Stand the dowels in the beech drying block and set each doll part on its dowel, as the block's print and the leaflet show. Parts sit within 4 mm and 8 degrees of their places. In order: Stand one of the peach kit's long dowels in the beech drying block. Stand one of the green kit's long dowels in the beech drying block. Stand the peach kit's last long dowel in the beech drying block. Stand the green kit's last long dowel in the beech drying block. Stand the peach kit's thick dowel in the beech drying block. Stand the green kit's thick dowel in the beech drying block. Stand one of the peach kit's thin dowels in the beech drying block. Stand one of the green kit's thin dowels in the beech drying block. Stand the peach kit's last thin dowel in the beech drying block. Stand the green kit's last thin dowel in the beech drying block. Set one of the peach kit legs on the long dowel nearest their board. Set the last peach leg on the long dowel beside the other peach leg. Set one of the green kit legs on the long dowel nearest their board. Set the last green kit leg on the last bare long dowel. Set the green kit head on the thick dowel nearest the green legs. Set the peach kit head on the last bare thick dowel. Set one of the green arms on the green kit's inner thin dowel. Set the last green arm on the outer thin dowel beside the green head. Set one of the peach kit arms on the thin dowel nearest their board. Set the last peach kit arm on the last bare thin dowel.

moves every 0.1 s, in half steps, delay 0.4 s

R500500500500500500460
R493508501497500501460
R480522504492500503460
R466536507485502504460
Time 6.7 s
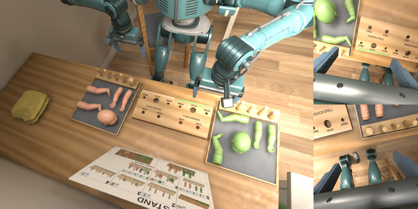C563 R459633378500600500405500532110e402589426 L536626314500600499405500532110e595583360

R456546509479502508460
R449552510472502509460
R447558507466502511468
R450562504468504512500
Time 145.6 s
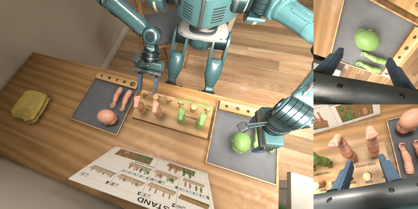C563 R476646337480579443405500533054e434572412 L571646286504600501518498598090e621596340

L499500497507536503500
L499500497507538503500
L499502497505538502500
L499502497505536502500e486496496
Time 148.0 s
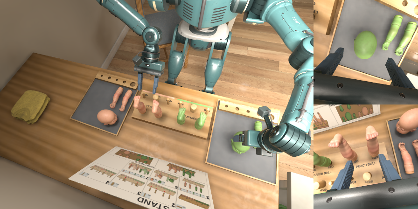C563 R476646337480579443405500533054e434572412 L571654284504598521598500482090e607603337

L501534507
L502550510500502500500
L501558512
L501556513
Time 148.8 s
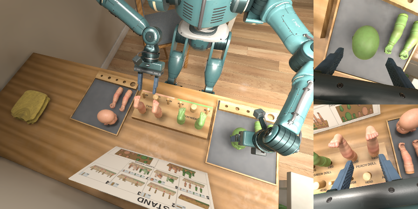C563 R476646337480579443405500533054e434572412 L571664286504598521598501480090e611608337

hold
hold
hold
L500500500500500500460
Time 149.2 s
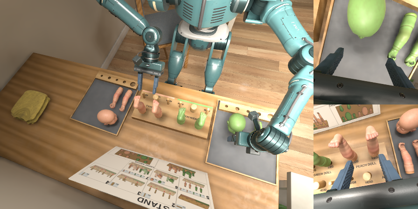C563 R476646337480579443405500533054e434572412 L571672288504598521598501480090e613611337

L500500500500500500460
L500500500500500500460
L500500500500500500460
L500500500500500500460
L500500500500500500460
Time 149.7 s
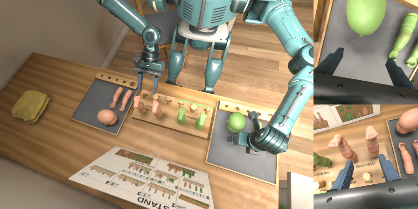C563 R476646337480579443405500533054e434572412 L571672288504598521598501480090e613612338

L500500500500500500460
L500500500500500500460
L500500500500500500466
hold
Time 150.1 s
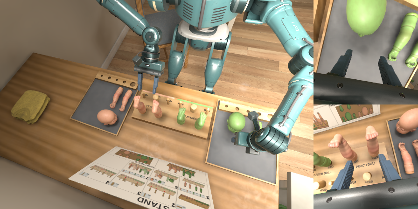C563 R476646337480579443405500533054e434572412 L571672288503598521598501480056e613612338

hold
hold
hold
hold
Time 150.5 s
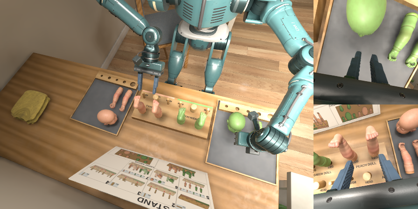C563 R476646337480579443405500533054e434572412 L571672288503598521598501480016e613612338

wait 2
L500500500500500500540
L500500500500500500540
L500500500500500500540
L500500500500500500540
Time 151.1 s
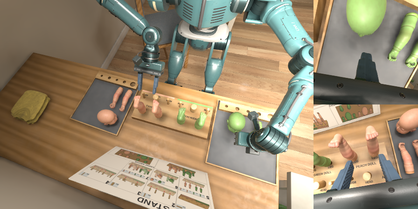C563 R476646337480579443405500533054e434572412 L571672288503598521598501480000e613612338

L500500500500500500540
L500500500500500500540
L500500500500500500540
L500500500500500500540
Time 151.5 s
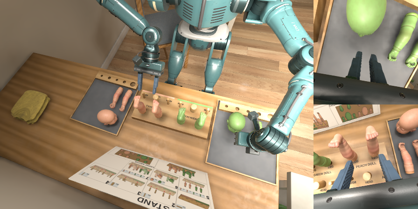C563 R476646337480579443405500533054e434572412 L571672288503598521598501480022e613612338

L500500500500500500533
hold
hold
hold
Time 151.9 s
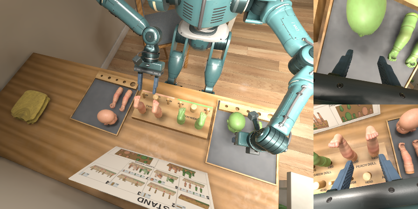C563 R476646337480579443405500533054e434572412 L571672288503598521598501480058e613612338

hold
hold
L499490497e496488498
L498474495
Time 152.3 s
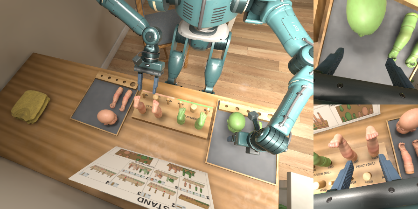C563 R476646337480579443405500533054e434572412 L571672288503598521598501480091e613612338

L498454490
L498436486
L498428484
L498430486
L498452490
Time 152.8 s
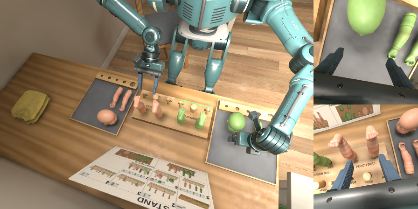C563 R476646337480579443405500532054e434573412 L571670287504598521598501480091e612610337

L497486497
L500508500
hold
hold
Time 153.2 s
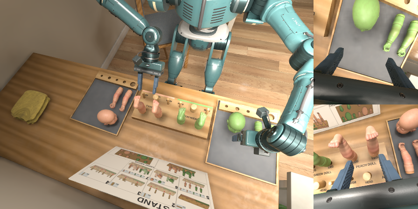C563 R476646337480579443405500533054e434573412 L571655284503598521598501480091e609604337

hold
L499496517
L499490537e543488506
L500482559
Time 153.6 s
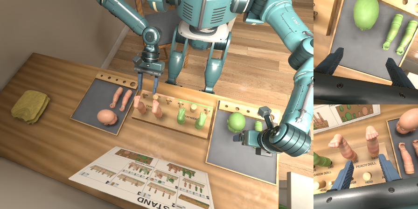C563 R476646337480579443405500533054e434573412 L571654284503598521598501480091e608603337

L500480572
L499486574498500499500
L500498568
L501514547
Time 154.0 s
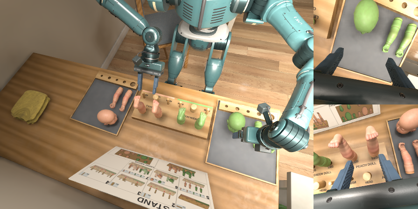C563 R476646337480579443405500532054e434572412 L570653288504598520598501480091e612602337

L501524522
L499518506502498501500
L499506502
hold
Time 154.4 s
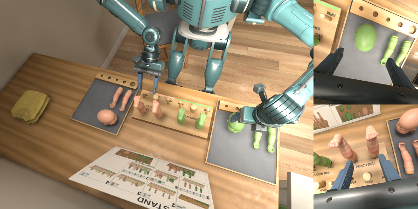C563 R476646337480579443405500532054e434572412 L570650303504598519598500480091e626601341

hold
L500516504
L500534509e509508504
L501552512499500502500e508514501
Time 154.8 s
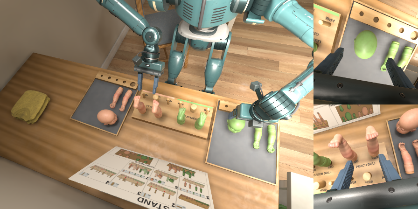C563 R476646337480579443405500533054e434572412 L570654306504598519598500481091e628603342

L503558512
L504556511
L502548510
L499534506
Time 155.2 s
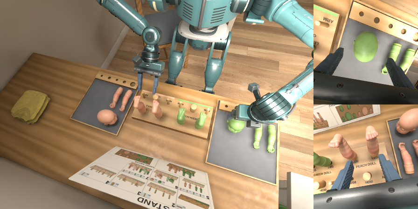C563 R476646337480579443405500533054e434572412 L571659307503598519598500481091e628604342

L500522504
L501512503
hold
hold
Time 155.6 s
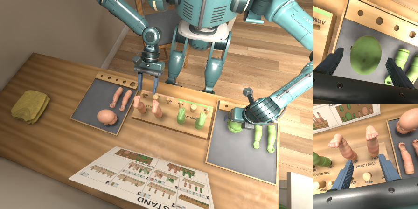C563 R476646337480579443405500533054e434572412 L571669309503598519598501481091e630609343

hold
L500500500500500500460
L500500500500500500460
L500500500500500500460
L500500500500500500460
L500500500500500500460
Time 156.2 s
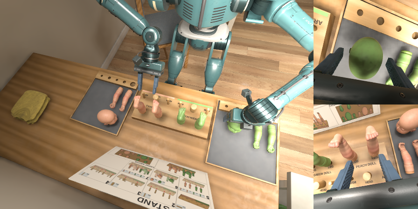C563 R476646337480579443405500533054e434572412 L571672309503598519598501481091e630610343

L500500500500500500490
L500500500500500500490
L500500500500500500490
L500500500500500500490
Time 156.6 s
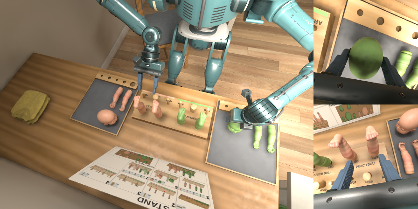C563 R476646337480579443405500533054e434572412 L571672309503598519598501481065e630610343

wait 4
R493492516501508498537 L500484500
R483484534502516495500 L500468500
R476478539505522494500 L497458503500492500500
R469478534506526492500 L491462505500482500500
R463478527507532490500 L487466505500472500500
R462482520507534490500 L483470508500466500500e501482503
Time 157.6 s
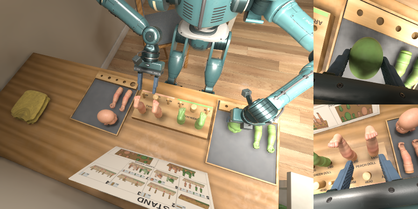C563 R475645338479580443406500535054e433572413 L571671309503598519598501481064e631610343

R461484513507534490500e499494517 L481474509500462500500
R462486507509534491500e500492509 L481478509502462501500
R461488500509536491500 L479478508502462501500
R462492496507536490500 L479482508500462500500
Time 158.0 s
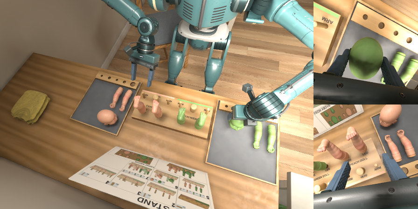C563 R469641346474583451415504552073e430570420 L570663310500598519600501493064e631607343

R461494493507534490500 L479484508500462500500
R461498489507534490500 L481484509500462500500
R459500484507534490500 L479484508500462500500
R459502479507534490500 L479486508500464500500
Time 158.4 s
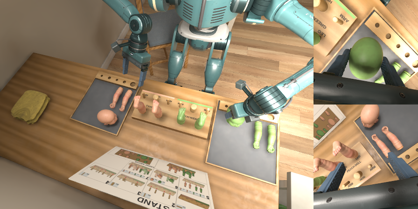C563 R460638348470588463432507573091e430570422 L565658312495598519598501522064e631604343

R459506475507534490500 L478486510502462501500
R459510470507534490500 L479488508502462501500
R455516464507536490500 L479488508500462500500
R454522457506534492500e520516456 L479490508500462500500e500488500
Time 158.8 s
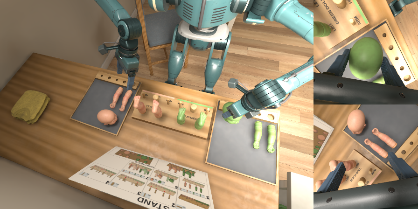C563 R453637346469592474450507586091e430571421 L561655314490598517589501545064e632603343

R451532447506532492500e525524445 L479490508500462500500e499486502
R450538440506532492500 L479490508500462500500
R456544441503526493500 L479492508500464500500
R463544446502518495500 L479492508500462500500
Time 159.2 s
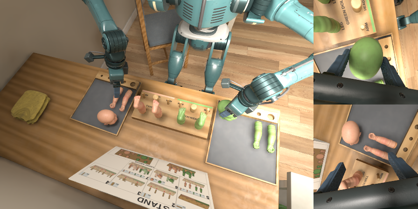C563 R444638340472595487475505597091e431574414 L557652316485598514572501569064e631602343

R473540462502510496500 L479490508500462500500
R486534478500506500500 L479490508499462502500
R493520490 L479492508499462502500
L481494509502462501500
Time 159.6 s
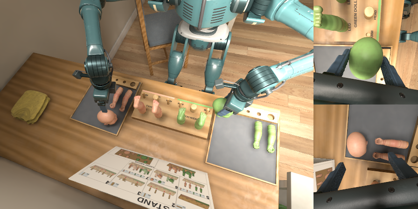C563 R432647327477597500502501600091e437582401 L551650318482598508547501588064e631600343

L481494509502462501500e490486498
L481494509500464500500e490484498
L481494509500462500500e488488497
L479496508500462500500e482486496
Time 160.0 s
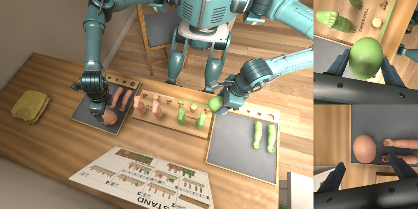C563 R428654322479598502508499600091e441588394 L548648319479598503523502597064e630598343

L480496506500462500500e482488496
L481496507500462500500
L481498509500462500500
L481498509500462500500
